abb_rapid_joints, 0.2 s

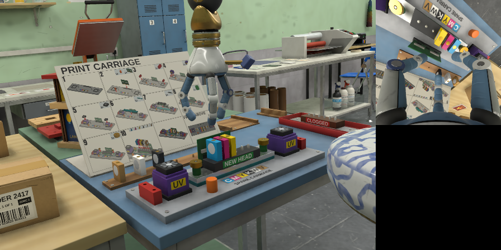R joints -21 22 9 109 -1 48 -61, 438 215 125, 0 5 -100, -1 100 5, 58, tips 0 -34 147, 34 19 147, -33 19 147. Torso joints 517. Base. Camera -181 703 304, 80 -55 -24, -59 -81 -8
MoveAbsJ [-20.5,22.3,9.3,108.7,-1.4,48.0,-60.7], vmax, fine, tool0;
g_MoveTo 57.9;
Set_thumb [0.0,-33.7,146.5];
Set_index [33.5,19.3,146.6];
Set_middle [-33.3,19.2,146.7];
Set_torso [517.3];
Set_base [0.0,0.0,0.0];

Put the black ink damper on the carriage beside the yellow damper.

MoveAbsJ [-22.4,30.0,8.6,96.0,-3.4,53.4,-58.7], vmax, fine, tool0;
g_MoveTo 52.7;
Set_thumb [0.0,-34.0,146.5];
Set_index [29.5,17.3,146.6];
Set_middle [-30.5,17.6,146.7];
Set_base [-0.1,0.1,0.0];
